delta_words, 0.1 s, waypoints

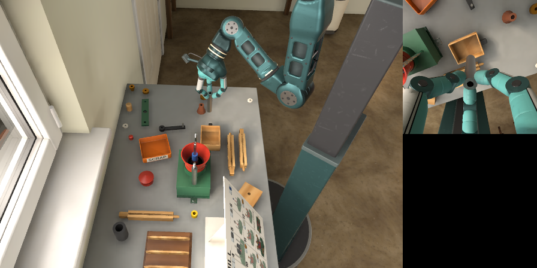R 51 791 824, 0 100 1, 80 -1 59, 13, tips 0 -15 152, 14 8 152, -12 7 152. Base. Camera 1042, 2 78 63, 100 -3 0

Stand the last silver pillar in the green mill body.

R left 31 up 37 near 64 tipnear 1 ccw 9 close 13t500510495i489493494m513492492 B500500500
